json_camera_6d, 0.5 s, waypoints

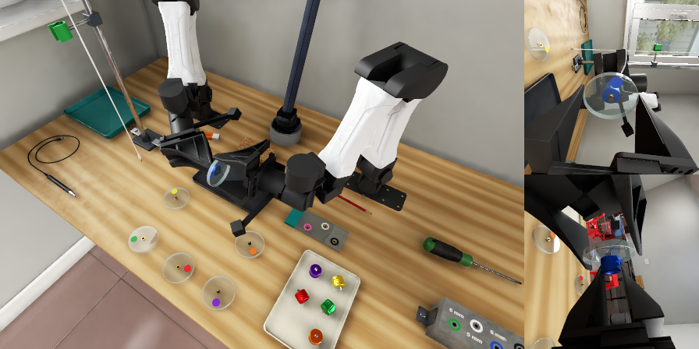R -112 -16 616, 28 81 -52, -11 -51 -85, 24. L -93 -5 606, -84 -41 35, 8 -74 -67, 75. Camera 634, -1 -64 -77
{"right": {"position": [-0.112, -0.016, 0.616], "rotation": [0.953, -0.299, 0.054, -0.111, -0.507, -0.855], "gripper": 0.024}, "left": {"position": [-0.093, -0.005, 0.606], "rotation": [-0.535, 0.529, -0.658, 0.085, -0.742, -0.665], "gripper": 0.075}}

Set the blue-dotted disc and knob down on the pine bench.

{"right": {"position": [-0.125, 0.020, 0.626], "rotation": [0.874, -0.074, 0.479, 0.420, -0.379, -0.825], "gripper": 0.014}, "left": {"position": [-0.035, 0.027, 0.591], "rotation": [-0.310, 0.848, -0.431, -0.129, -0.486, -0.864], "gripper": 0.042}}
